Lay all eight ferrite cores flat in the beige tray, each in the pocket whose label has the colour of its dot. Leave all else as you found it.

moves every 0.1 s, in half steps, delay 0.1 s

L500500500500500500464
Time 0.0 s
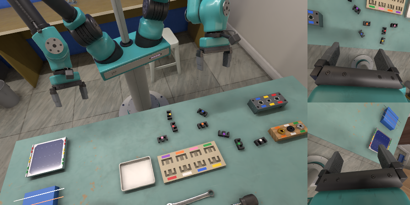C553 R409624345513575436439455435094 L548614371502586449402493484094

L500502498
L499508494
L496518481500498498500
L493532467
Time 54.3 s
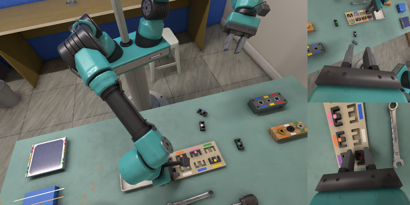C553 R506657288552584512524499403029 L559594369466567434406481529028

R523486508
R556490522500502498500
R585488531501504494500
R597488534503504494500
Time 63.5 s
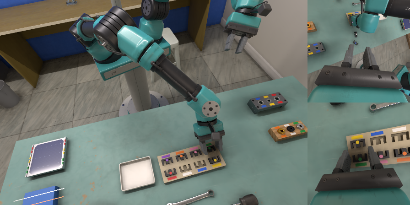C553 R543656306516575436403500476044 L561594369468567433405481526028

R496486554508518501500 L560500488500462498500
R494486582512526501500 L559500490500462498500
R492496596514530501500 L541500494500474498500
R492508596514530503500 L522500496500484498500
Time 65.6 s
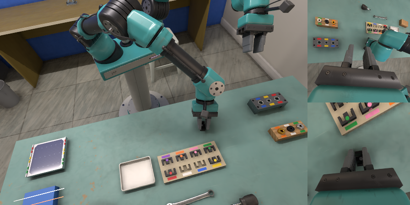C553 R539660332497583444400500505020 L576595367493568427402483494028

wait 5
R500482500
R498466500500498500500
R498468498498496500500
R497482492496492498500
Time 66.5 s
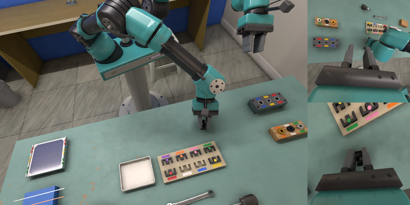C553 R539656332498583444400500505020 L576595367493568427402483494028

R494488483493480493500
R490488477489470491500
R489486475487466489500
R489488475489464489500
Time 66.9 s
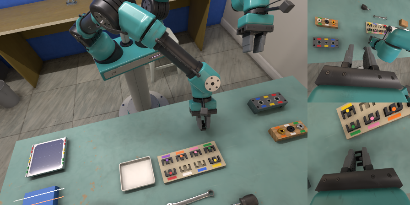C553 R538653329509580440401504491020 L576595367493568427402483494028

R487490473489464489500
R487494473491464491500
R487494474493464491500
R487494473493464489500
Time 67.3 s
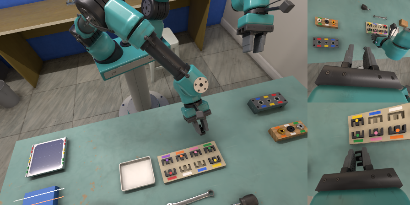C553 R536651323532573440407510464020 L576594367493568427402483494028

R487492473493462489500
R485496472495462491500
R485496472495464493500
R487496471495464493500
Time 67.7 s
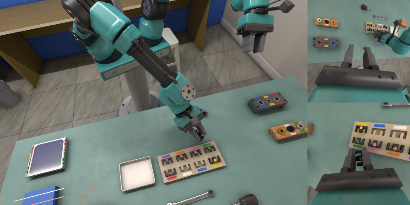C553 R533650317553568449422514439020 L576594367493568427402483494028

R487496471494462495500
R485498472496462496500
R487498473496462498500
R485500472496462502500
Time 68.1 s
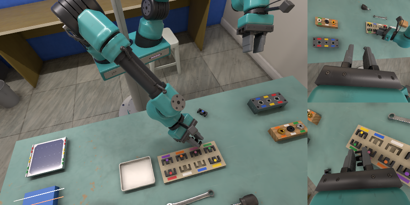C553 R530649311568563464444514419020 L576594367493568427402483494028

R487500473494462503500
R487502473494464503500
R487502473495464506500
R487502474495464510500
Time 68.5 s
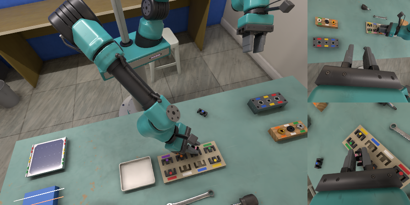C553 R527649304575564482469510405020 L576595367493568427402483494028

R487504473493464511500
R487506474493464513500
R487506474494466517500
R487508474494468519500
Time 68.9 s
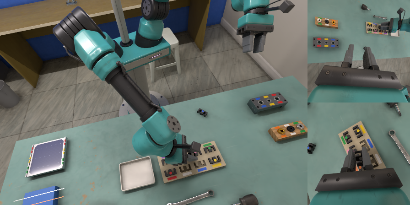C553 R524650299572570500496504400020 L576595367493568427402483494028

R489512475494470521500
R488514477494472521500
R492512483494480516500
R495510489497490510500
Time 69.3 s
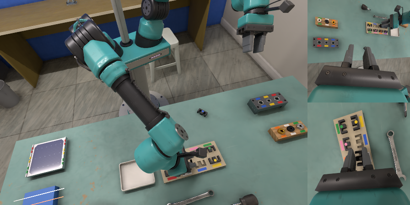C553 R521652293559580512519500402020 L576595367493568427402483494028

R498508496
R500506498500498502500
hold
hold
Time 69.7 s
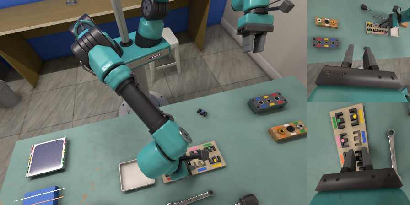C553 R520654292554583513524500403020 L576595367493568427402483494028

hold
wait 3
R500508500
R500516502
R500516502
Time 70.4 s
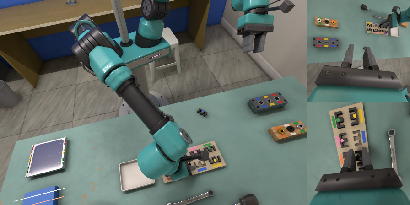C553 R520655292554583514524500403020 L576595367493568427402483494028

R500510500
R500512498
R500514500
R500508500
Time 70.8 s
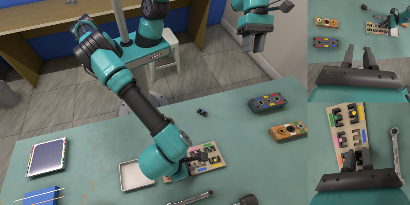C553 R521658292554583514524500403020 L576595367493568427402483494028

hold
hold
R500502500500500500510
R500502500500500500508
hold
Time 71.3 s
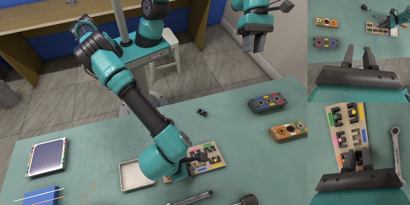C553 R520659292554583513524500403023 L576595367493568427402483494028

hold
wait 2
R500486500
R500476502500498500530
R507476515500494500500
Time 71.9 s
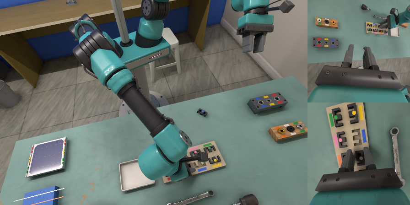C553 R520657292554583514524500403028 L576595367493568427402483494028

R515484534500490500500
R528486563500482500500
R537488586500474500500
R542490597500470500500
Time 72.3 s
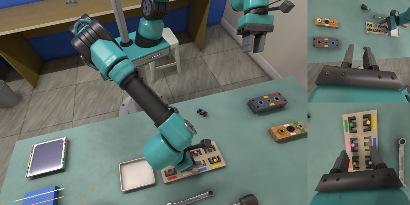C553 R525653302552583519534500406058 L576595367493568427402483494028

R540494599500470502500
R540496601500470502500
R540498599500470500500
R542500599500470500500
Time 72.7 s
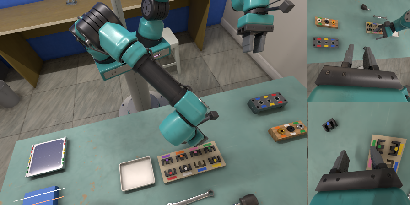C553 R533652324546584530555500416058 L576595367493568427402483494028

R540502597500470500500
R540506599502470500500
R537508592502472500500
R529510571500478500500
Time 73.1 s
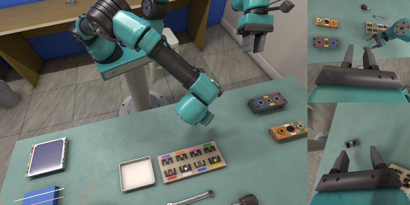C553 R542653346538584539572500431058 L576595367493568427402483494028

R520510544500486500500
R510508523
R501504506500498500500
hold
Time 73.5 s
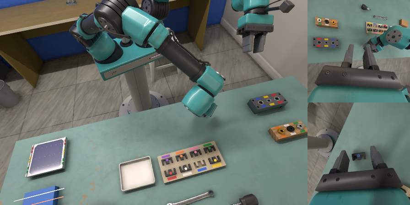C553 R545655354535584543578500437058 L576595367493568427402483494028

hold
hold
R498510504
R497520508
R497522508
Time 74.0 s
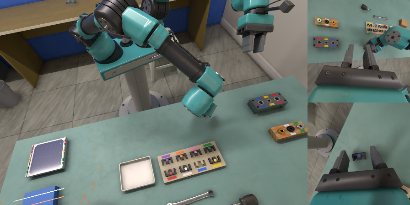C553 R545657355534584543578500438058 L576595367493568427402483494028

R498518502500500500490
R500512500
hold
R500502500
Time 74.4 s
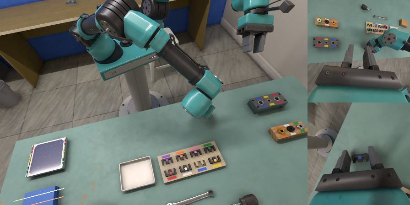C553 R545660355534584543578500438048 L576595367493568427402483494028

R500500498500500500460
R500500500500500500460
R500500500500500500490
R500500500500500500490
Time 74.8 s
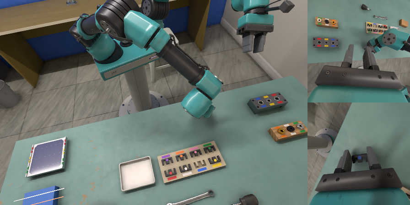C553 R545660355534584543578500438041 L576595367493568427402483494028

R500500500500500500490
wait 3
R500482500
R500464498
R499466494500506496500
R497482488503514492500
R496488478503522486500
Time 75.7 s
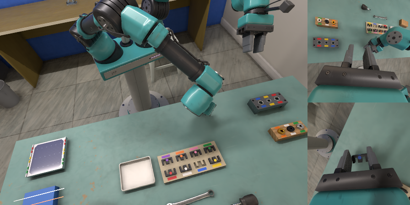C553 R545655355536583542577499436041 L576595367493568427402483494028

R495488469504528482500
R493488467504534480500
R493490469504534482500
R494490465504534484500
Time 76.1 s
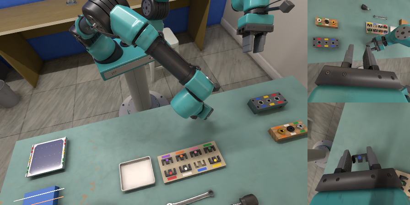C553 R544652349554577535562492422041 L576595367493568427402483494028

R494494465504536484500
R494494465501538486500
R494494465501536488500
R494496465501536490500
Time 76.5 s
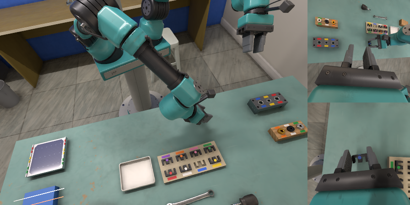C553 R542651341570569520537489408041 L576595367493568427402483494028

R492496463501538492500
R494494463501538494500
R494496463500538496500
R494498463500538496500
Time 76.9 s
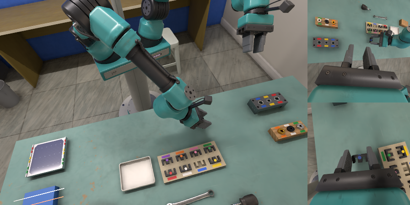C553 R541649333577564500510488401041 L576595367493568427402483494028

R492498463500538498500
R492498463500540498500
R494498463500540500500
R494500463502538502500
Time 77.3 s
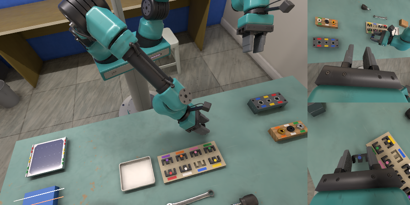C553 R540649325575563477480488403041 L576595367493568427402483494028

R494500463504538502500
R492500461504538502500
R492500461504538504500
R492500461506538505500
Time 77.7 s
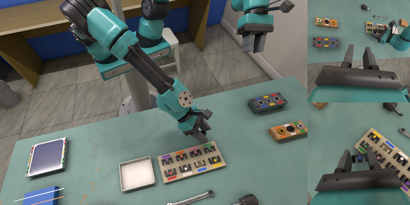C553 R538649317564564458453490412041 L576595367493568427402483494028

R492502461506538505500
R492502461508538505500
R492502461510536505500
R490504461510536503500
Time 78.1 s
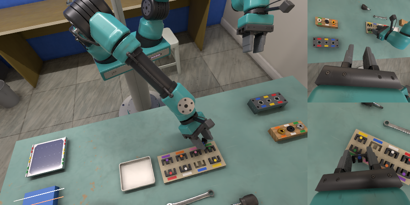C553 R536650309547569445430491429041 L576595367493568427402483494028

R490504461510536503500
R490506461512536503500
R490508461516536504500
R490508463516534502500
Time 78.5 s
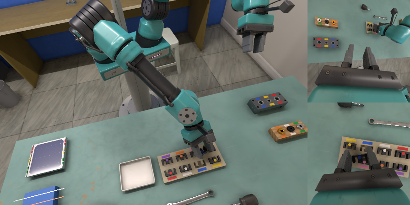C553 R534651300529575441413495450041 L576595367493568427402483494028

R490508465516532500500
R491510471514526499500
R492510477510518499500
R497510490506510499500
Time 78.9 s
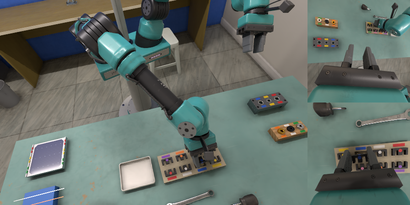C553 R532653293515582445404499472041 L576595367493568427402483494028

R500506498
hold
R500500500
hold
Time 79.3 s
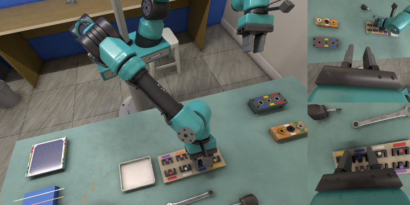C553 R532654291513584447403500476041 L576595367493568427402483494028

hold
R500500500
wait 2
R500508500
R500514500
R500516500
R500512500
R500512500
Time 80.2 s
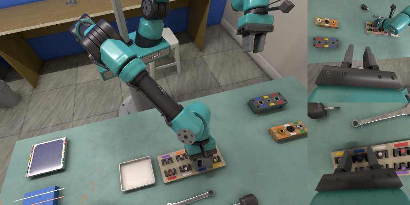C553 R532657291513584447403500476041 L576595367493568427402483494028

R500512500
R500510500
hold
hold
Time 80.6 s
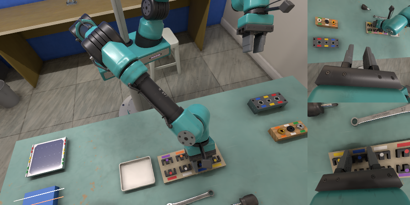C553 R532659291513584447403500476041 L576595367493568427402483494028

R500502500500500500510
R500502500500500500506
R500500500
hold
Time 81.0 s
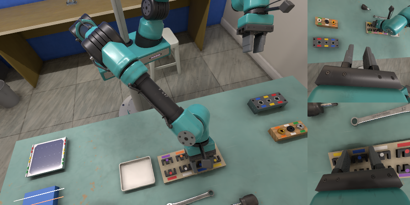C553 R532659291513584447403500476047 L576595367493568427402483494028

hold
hold
R500486500
R500474500500500500533
R495472506
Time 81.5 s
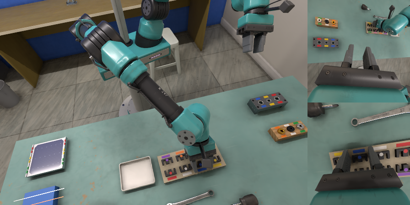C553 R532657291513584447403500476049 L576595367493568427402483494028

R488474515500498500500
R476454534500496502500
R463432548502494502500
R458422554 L500500500
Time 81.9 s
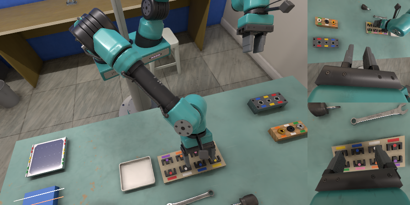C553 R528649297514583447404499474080 L576595367493568427402483494028

R456422554502496502500
R458422556502494502500
R456420556502494502500
R456422556502494502500
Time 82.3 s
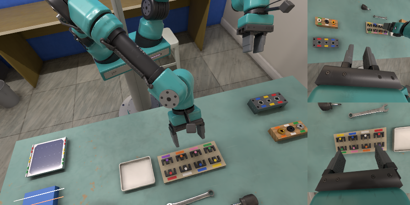C553 R518631308515584448405499470080 L576595367493568427402483494028

R458426552
R470448537502498500500
R482470522502498500500
R491488509
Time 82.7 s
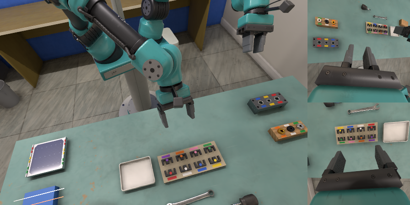C553 R511618318517584449406499467080 L576595366493568427402483494028

hold
hold
hold
hold
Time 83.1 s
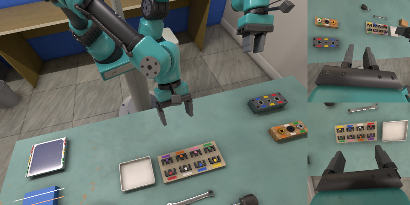C553 R510617319517585449406498467080 L576595367493568427402483494028

hold
hold
hold
hold
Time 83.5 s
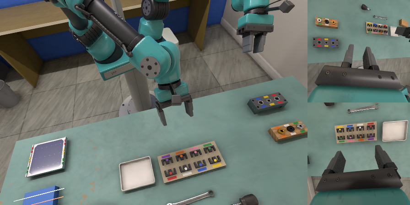C553 R510617319516585449406498467080 L576595367493568427402483494028

hold
